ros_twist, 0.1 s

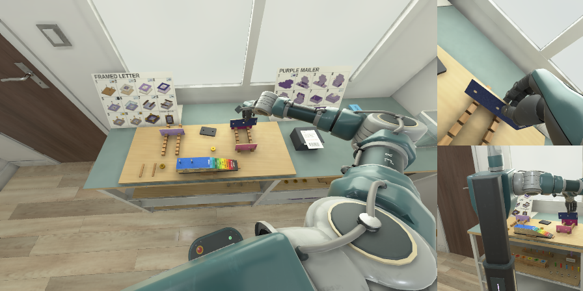R 591 -331 911, 6 0 -100, 99 -11 6, 0, tips 16 41 125, 21 55 126, 4 54 125, -12 53 121, -27 51 109. Base. Head -18 56. Camera 120 -28 1466, 53 -17 -83, -31 -95 0

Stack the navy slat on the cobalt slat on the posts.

twist: {linear: {x: -0.072, y: 0.199, z: 0.053}, angular: {x: 0.19, y: 0.91, z: -0.03}}
gripper: {position: 0.000}
thumb: {thumb_x: 0.000, thumb_y: 0.000, thumb_z: 0.000}
index: {index_x: 0.000, index_y: 0.000, index_z: 0.000}
middle: {middle_x: 0.000, middle_y: 0.000, middle_z: 0.000}
ring: {ring_x: 0.000, ring_y: 0.000, ring_z: 0.000}
little: {little_x: 0.000, little_y: 0.000, little_z: 0.000}
cmd_vel: {linear: {x: 0.000, y: 0.000}, angular: {z: 0.00}}
head: {pan: 0.00, tilt: 0.00}
